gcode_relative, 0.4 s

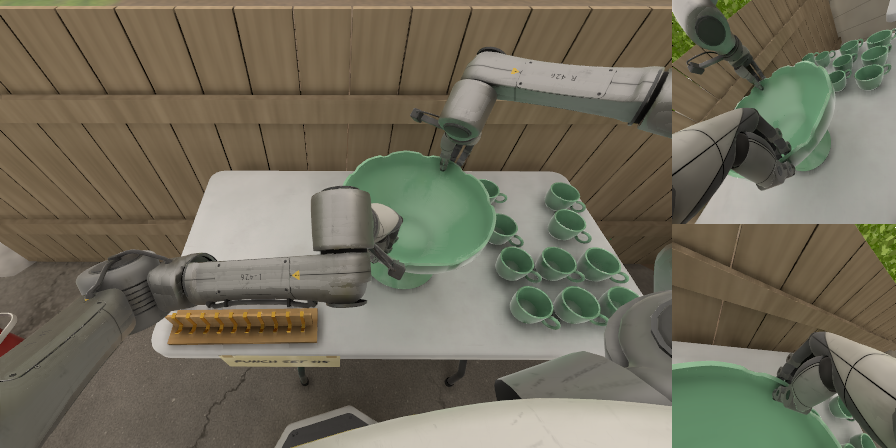R 621 -436 221, 2 2 -100, 64 -77 0, 0, tips 17 40 134, 24 56 135, 8 55 135, -11 53 132. L 418 -183 220, 2 2 -100, -62 78 0, 1, tips 17 -41 134, 26 -58 135, 6 -59 135, -11 -61 131. Base. Head -15 52. Camera 129 -23 726, 59 -16 -79, -26 -97 0

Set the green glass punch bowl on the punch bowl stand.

T1 G91 G1 X0.1 Y0.0 Z-2.1
T1 M100 (thumb) 0.0 -0.9 0.0
T2 G91 G1 X-0.1 Y0.7 Z-2.0 A0.0 B0.0 C0.0 S0.0
T2 M100 (thumb) -1.0 -0.1 -0.6
T2 M100 (ring) -0.1 0.3 0.5
